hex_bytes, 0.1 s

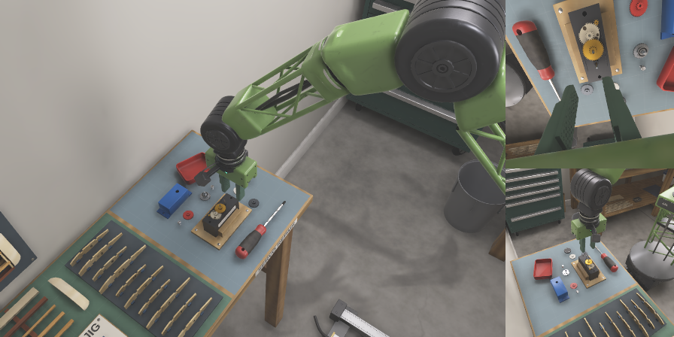R -54 930 651, 0 100 0, -82 0 57, 33. Base. Camera 1886, -1 79 62, 100 1 0

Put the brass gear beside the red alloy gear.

89183E81F800800800AE1800800800
